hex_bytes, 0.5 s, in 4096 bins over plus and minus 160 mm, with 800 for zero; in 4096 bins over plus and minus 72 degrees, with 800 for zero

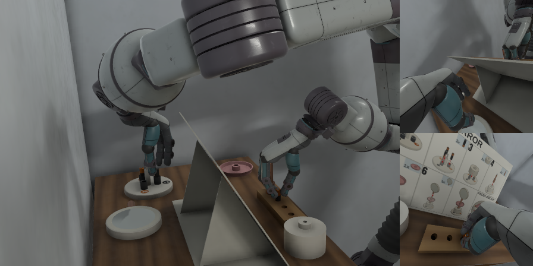R 185 496 1052, 0 100 0, -98 0 18, 2, tips 22 47 152, 34 72 154, 9 68 153. L -131 387 1018, 1 100 0, -31 0 -95, 44, tips 21 -26 153, 34 -90 154, 9 -90 155. Base. Camera 551, -2 29 96, 100 6 0

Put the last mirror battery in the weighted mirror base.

7E19F33EC6D46A97B2FFF800800800800800800800800800800800800800800800A03800800800800800800800800800800800800
